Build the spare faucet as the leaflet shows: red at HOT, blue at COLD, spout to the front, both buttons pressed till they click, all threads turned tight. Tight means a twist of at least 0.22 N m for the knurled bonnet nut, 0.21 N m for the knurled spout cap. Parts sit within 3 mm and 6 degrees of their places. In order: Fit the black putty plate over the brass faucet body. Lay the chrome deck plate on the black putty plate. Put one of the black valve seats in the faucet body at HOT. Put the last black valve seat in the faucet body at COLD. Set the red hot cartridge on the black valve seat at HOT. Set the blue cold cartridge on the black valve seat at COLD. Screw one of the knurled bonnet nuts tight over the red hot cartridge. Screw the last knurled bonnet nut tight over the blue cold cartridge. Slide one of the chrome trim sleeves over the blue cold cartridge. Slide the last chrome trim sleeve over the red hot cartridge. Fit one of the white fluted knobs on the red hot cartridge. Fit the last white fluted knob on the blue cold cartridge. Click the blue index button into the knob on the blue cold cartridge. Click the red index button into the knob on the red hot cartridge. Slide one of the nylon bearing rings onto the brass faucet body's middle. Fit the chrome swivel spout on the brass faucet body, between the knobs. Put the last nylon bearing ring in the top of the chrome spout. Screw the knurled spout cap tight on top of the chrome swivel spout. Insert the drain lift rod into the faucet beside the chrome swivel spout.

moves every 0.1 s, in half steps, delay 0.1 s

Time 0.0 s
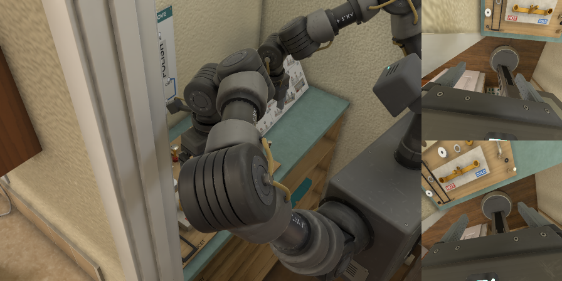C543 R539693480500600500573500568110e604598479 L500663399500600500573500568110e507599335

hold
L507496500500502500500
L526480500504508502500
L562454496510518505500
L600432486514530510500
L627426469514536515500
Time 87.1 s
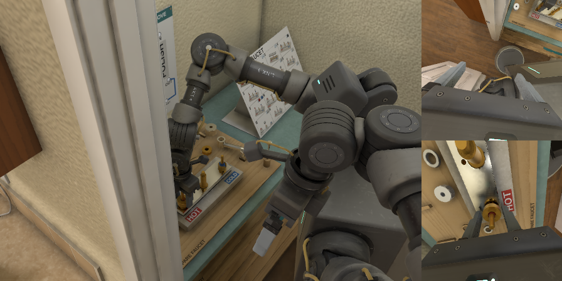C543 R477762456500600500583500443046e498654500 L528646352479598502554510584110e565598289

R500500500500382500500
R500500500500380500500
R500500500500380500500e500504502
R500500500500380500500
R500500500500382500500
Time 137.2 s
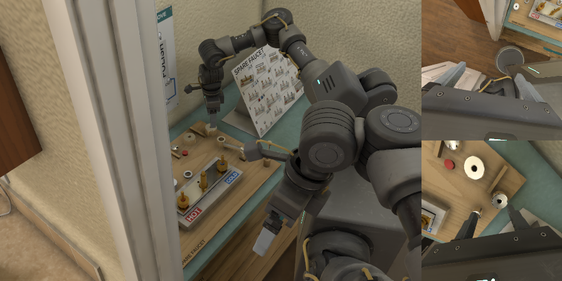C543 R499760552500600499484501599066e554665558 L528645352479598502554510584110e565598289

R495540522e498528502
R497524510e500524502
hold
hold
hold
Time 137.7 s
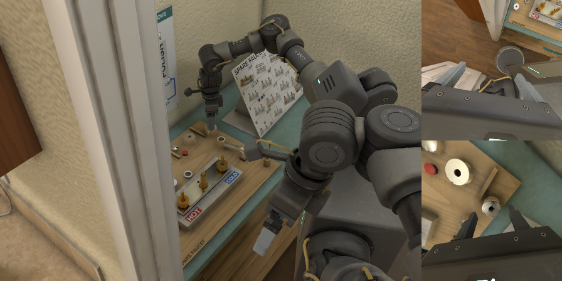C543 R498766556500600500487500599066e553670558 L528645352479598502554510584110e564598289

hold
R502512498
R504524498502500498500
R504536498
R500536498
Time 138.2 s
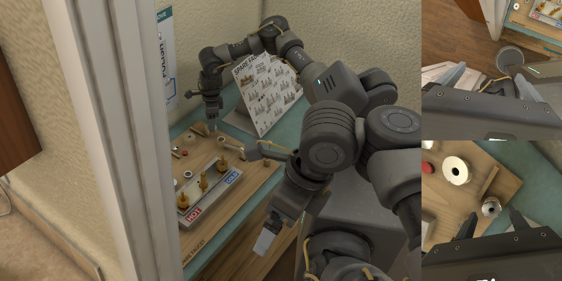C543 R498769556500600500487500599066e552671558 L528645352479598502554510584110e564598289

R500532498
R498522500
R500512500
R500504500
hold
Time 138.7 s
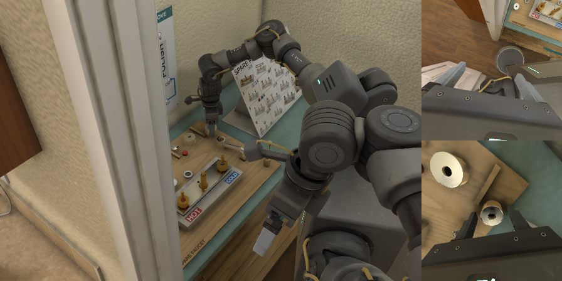C543 R498776556500600501487499599066e550675557 L528645352479598502554510584110e564598289

hold
R500500500500500500470
hold
hold
hold
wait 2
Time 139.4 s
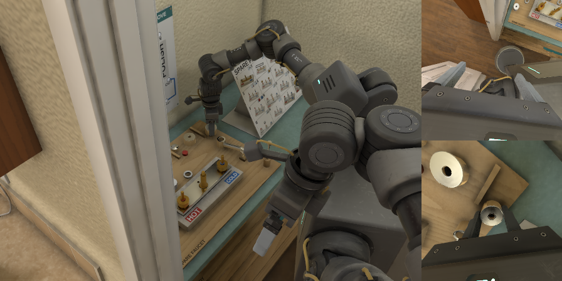C543 R498776556500600501487499599045e551675558 L528645352479598502554510584110e564598289

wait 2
R500480498
R500460494
R503434482500498500500
R508420464500496500500e516458503
R511414442500494500500
R514420423500492498500
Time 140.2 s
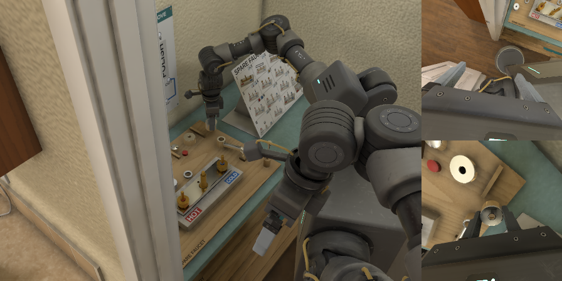C543 R499764552500600501486499599045e554670558 L528645353479598502554510584110e564598289

R517432409500492498500
R517442401500490498500e487460489
R517452395500490498500e477452485
R520458391498490498500e467454478
R520466387498492500500
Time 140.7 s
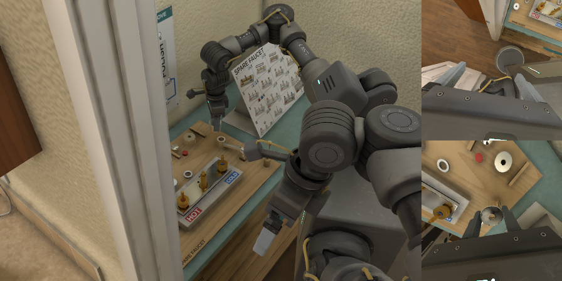C543 R503748531500600502479498598045e553660557 L528645353479598502554510583110e565598289

R520474385498492500500
R520484387498492498500
R520496393498492498500
R514518415
R511538442e449512473
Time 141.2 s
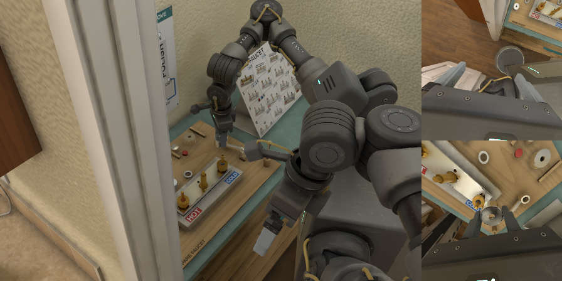C543 R507742503500600502472499596045e540653549 L528645352479598502554510584110e565598289

R506548470498498500500
R503542490
R502528498
R502510500500500500500
R500500500
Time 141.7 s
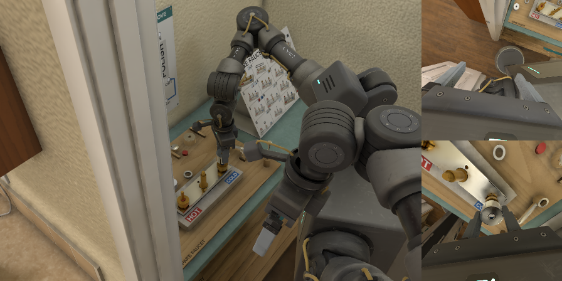C543 R509752496500600501470499595045e532658545 L528645353479598502554510584110e564598289

hold
hold
hold
R498502502
R498504500
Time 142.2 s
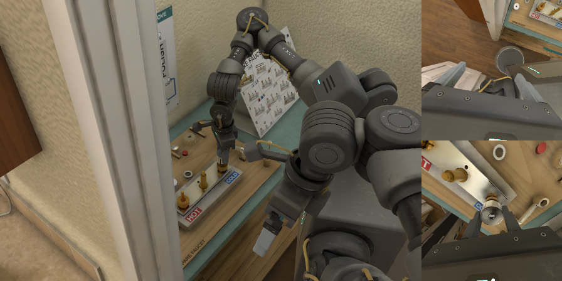C543 R509752496500600501470499595045e531658545 L528646352479598502554510584110e564598289

R500506500
R500510500
R500512500
R500512500
R500512500
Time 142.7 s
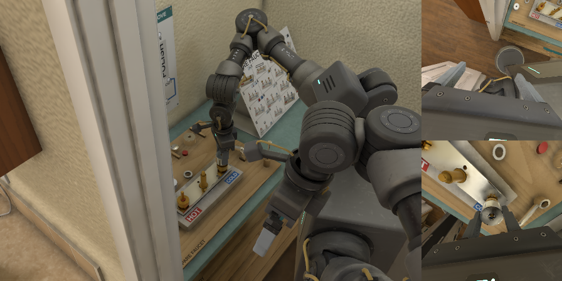C543 R509754496500600501470499596045e531659545 L528646352479598502554510584110e564598289

R500512500
R500512500
R500512500
R500512500
R500512500
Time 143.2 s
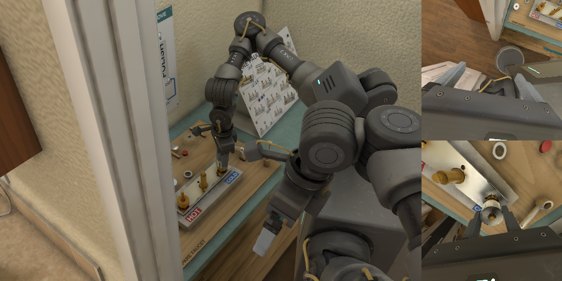C543 R508757496500600501470499595045e530662545 L528645352479598502554510584110e564598289

R500512500
R500512500
R502512500
R502512500
R500512500
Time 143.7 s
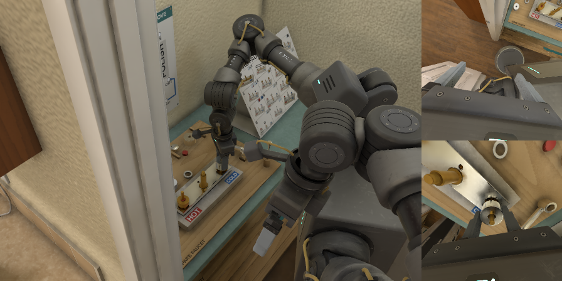C543 R508760496500600501470499595045e530664545 L528645352479598502554510584110e564598289

R500510500
R500508500
R500506500
R500504500
R500502498
